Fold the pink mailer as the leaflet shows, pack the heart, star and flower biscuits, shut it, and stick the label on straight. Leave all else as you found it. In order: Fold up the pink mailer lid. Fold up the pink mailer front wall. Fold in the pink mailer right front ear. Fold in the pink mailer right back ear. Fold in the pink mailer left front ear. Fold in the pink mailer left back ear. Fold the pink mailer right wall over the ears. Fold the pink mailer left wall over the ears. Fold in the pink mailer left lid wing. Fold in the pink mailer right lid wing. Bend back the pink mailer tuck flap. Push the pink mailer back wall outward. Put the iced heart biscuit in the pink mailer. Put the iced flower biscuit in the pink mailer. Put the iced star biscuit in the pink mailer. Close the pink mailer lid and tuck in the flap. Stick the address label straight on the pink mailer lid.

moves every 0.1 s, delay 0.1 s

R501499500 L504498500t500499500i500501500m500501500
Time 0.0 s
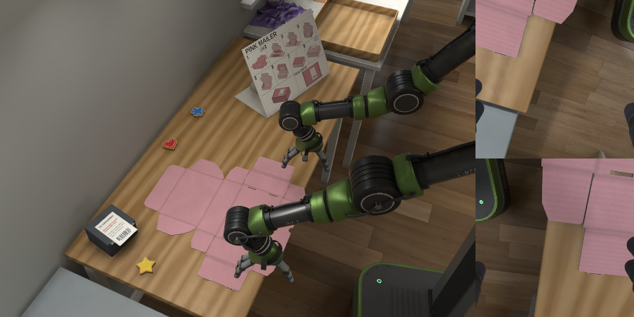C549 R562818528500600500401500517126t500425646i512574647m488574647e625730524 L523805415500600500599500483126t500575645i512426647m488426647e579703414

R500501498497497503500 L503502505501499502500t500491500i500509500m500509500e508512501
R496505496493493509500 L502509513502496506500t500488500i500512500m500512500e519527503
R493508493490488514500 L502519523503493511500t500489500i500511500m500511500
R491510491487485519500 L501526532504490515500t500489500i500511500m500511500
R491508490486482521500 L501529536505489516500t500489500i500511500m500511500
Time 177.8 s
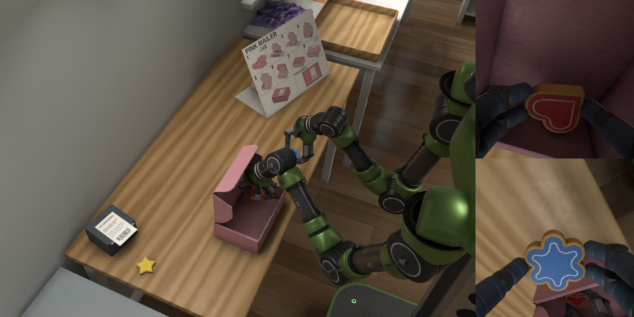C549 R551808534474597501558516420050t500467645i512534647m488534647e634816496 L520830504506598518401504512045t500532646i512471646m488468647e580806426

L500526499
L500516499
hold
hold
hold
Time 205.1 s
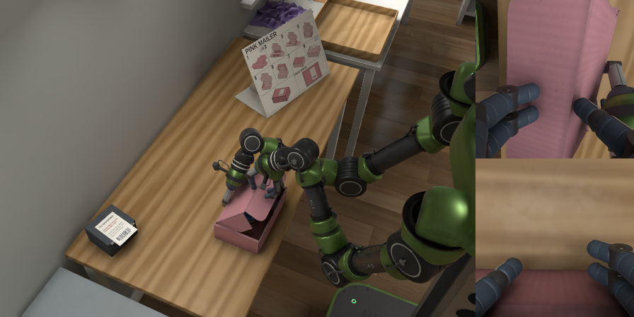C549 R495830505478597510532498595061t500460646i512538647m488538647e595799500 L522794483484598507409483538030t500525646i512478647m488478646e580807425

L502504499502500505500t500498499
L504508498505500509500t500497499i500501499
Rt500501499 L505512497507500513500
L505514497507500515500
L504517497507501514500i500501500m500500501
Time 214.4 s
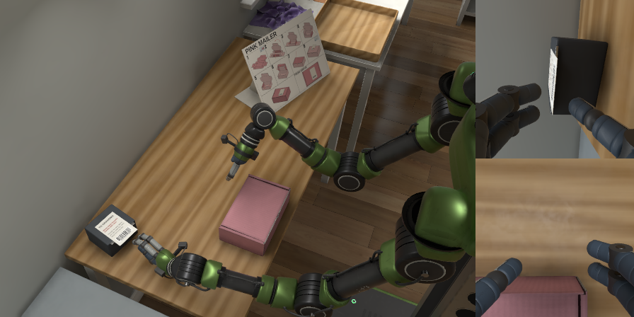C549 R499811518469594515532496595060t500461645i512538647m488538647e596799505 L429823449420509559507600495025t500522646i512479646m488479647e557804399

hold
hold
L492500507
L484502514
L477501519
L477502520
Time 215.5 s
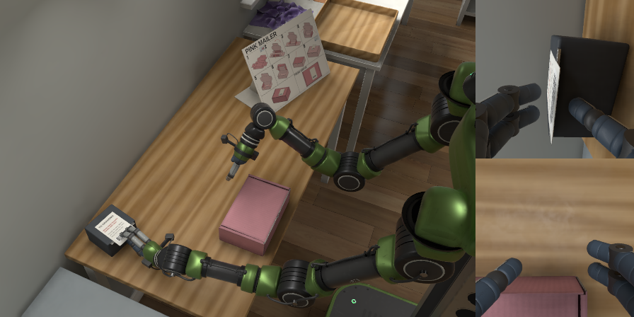C549 R499811518469594515532496595060t500461645i512538647m488538647e596799505 L417824457420509559507600495025t500522646i512479646m488479647e545794404

hold
hold
hold
Lt500495500i500504500m500505500
hold
Lt500494500i500504500m500505500
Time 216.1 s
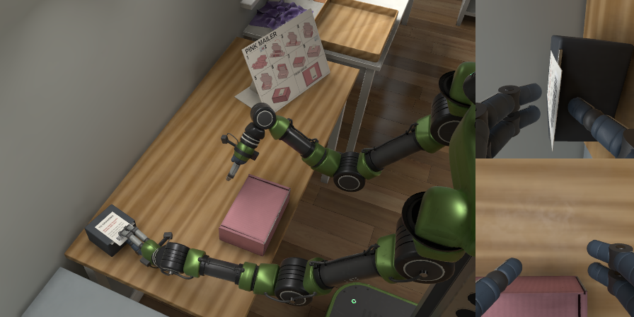C549 R499811518469594515532496595060t500461645i512538647m488538647e596799505 L417824458420509559507600495022t500520646i512481646m488481647e544793404

Lt500494500i500504500m500505500
Lt500495500i500504500m500505500
Lt500494500i500504500m500505500
Lt500494500i500505500m500505500
Lt500494500i500505500m500505500
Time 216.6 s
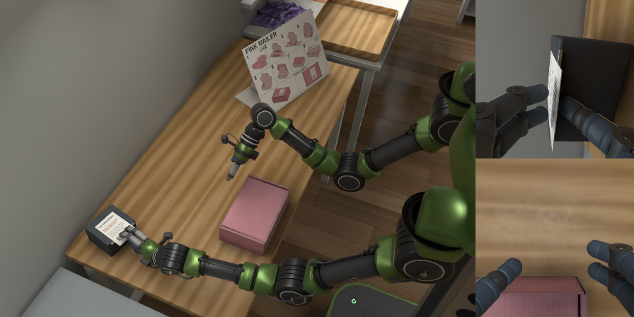C549 R499811518469594515532496595060t500461645i512538647m488538647e596799505 L417824458420509559507600495007t500512646i512486646m488488647e544793404

Lt500495500i500505500m500505500
Li500505500m500505500
Li500505500m500501500
Lt500498499i500501500m500502499
Lt500488494i500507497m500509496
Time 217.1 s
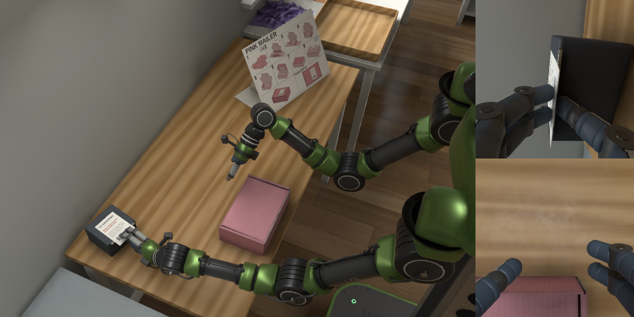C549 R499811518469594515532496595060t500461645i512538647m488538647e596799505 L417824458420509559507600495000t500508646i512492647m488492647e544794404

Lt500479488i500514493m500517492
Lt500473483i500520489m500522489
hold
hold
Lt500476485m500521489
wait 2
L501493500
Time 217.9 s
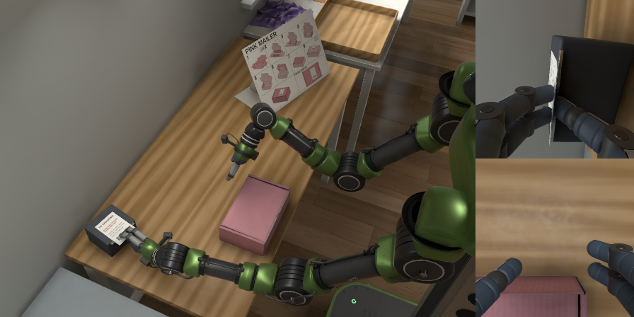C549 R499811518469594515532496595060t500461645i512538647m488538647e596799505 L416824458420509559507600495000t500504645i512493646m488493647e544793405

L500485501
L498477502
L495469505
L491460507
L491455508
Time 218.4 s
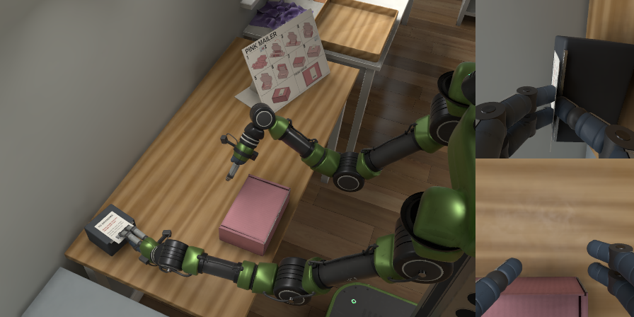C549 R499811518469594515532496595060t500461645i512538647m488538647e596799505 L416821459420510559508599494000t500506645i512494646m488495646e543793405

L491456508
L490460509
L491464507
L494470505
L498478503
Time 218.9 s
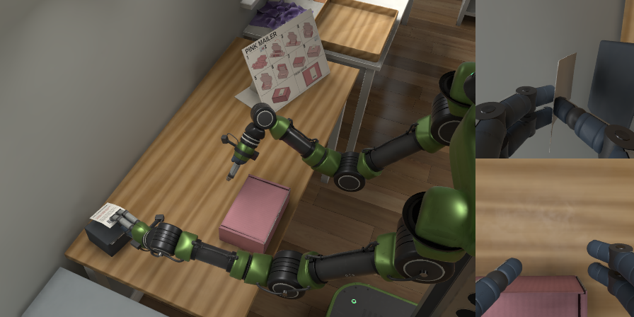C549 R499811518469594515532496595060t500461645i512538647m488538647e596799505 L411804462420509559507600495000t500505645i512494646m488494646e538788407

L500487501
hold
hold
hold
B499499500
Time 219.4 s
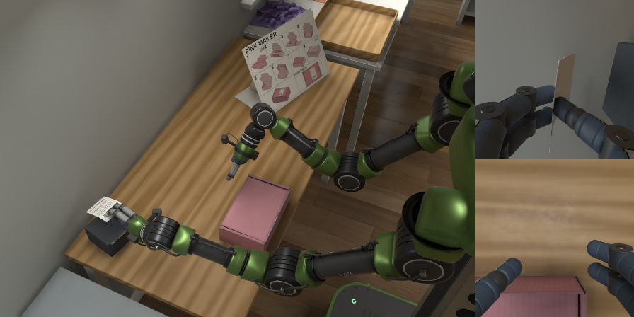C549 R499811518469594515532496595060t500461645i512538647m488538647e596799505 L410799463420509559507600495000t500505645i512494646m488494646e537786408

B493492500
B483481500
B474471501
B470468501
B472471500
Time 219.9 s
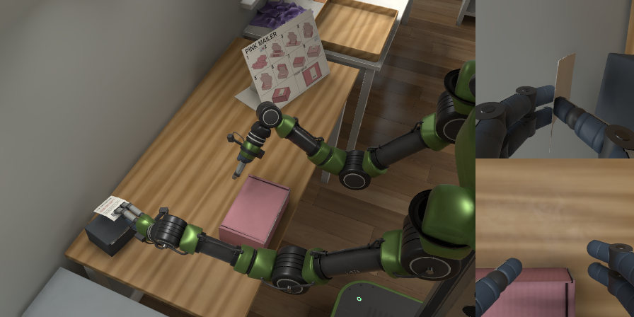C549 R507811521469594515532495595060t500461645i512538647m488538647e604799509 L418800466420509559508600495000t500505645i512494646m488494646e546786411

B481481500
hold
hold
hold
hold
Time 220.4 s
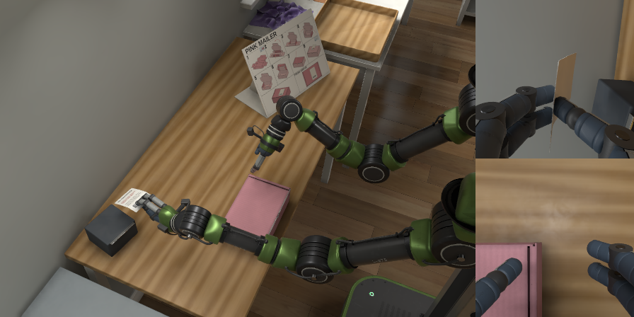C549 R519811526469594514532496595060t500461645i512538647m488538647e615799513 L430799471420509559507600495000t500505645i512494646m488494646e556785416

hold
hold
hold
hold
hold
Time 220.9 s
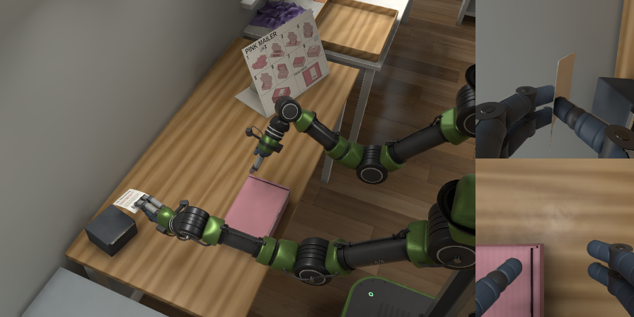C549 R519811526469594515532496595060t500461645i512538647m488538647e615799513 L430799470420509559507600495000t500505645i512494646m488494646e556786415

hold
hold
hold
hold
R503495496500500499500t500503500i500498500m500497500 L512495502
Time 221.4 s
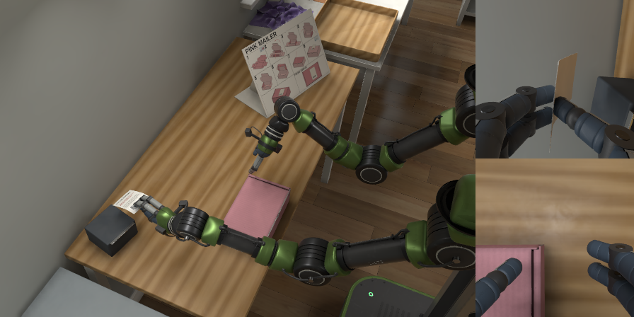C549 R518811526469594515532496595060t500461645i512538647m488538647e615799513 L430799470420509559507600495000t500505645i512494646m488494646e556786415

R504491492499499498500t500511500i500489500m500489500 L524491503499500499500
R506488489499499498500t500512500i500488500m500488500 L542487506498499498500
R506488489499499498500t500512500i500488500m500488500 L557485508497499498500
R505491492499499498500t500505500i500496500m500496500 L569486511497498498500
Rt500507499i500494499m500494499 L575488512497498498500
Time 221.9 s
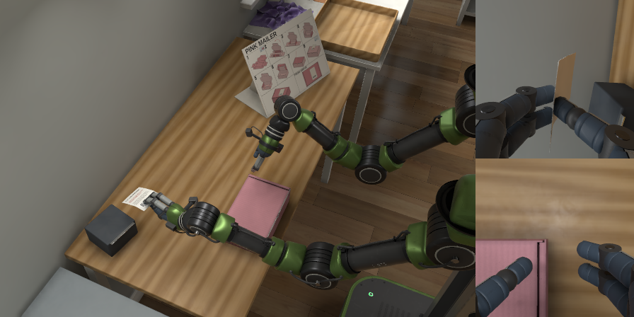C549 R519808523471595514531496595039t500472645i512527647m488528647e614798513 L440796472420511558509599493000t500505645i512494646m488494646e564793416

Rt500502500i500497500m500496500 L579492513498497498500
Rt500504500i500495500m500495500 L580495512498496499500
Rt500506499i500495499m500495499 L581499512499495500500
Rt500517494i500487496m500487496 L581502512499495501500
Rt500502499i500498499m500497499 L581506512500494501500
